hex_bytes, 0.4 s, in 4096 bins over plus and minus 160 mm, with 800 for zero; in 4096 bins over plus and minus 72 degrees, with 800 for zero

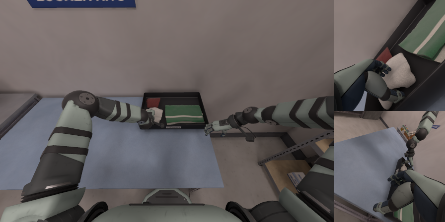R 253 539 285, 0 100 0, -99 0 17, 66, tips 12 0 104, 18 79 106, 3 79 105, -10 79 102. L -97 626 454, 0 97 23, 0 23 -97, 62, tips 13 -2 104, 18 -76 105, 4 -77 105, -11 -77 102. Base. Head 0 50. Camera 1467, 0 77 64, 100 0 0

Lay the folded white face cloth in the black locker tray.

8008008008008008002D18008008008008008008008008008008008008046E16D17587FB801395800800800800800800800800800800800800800800800800800
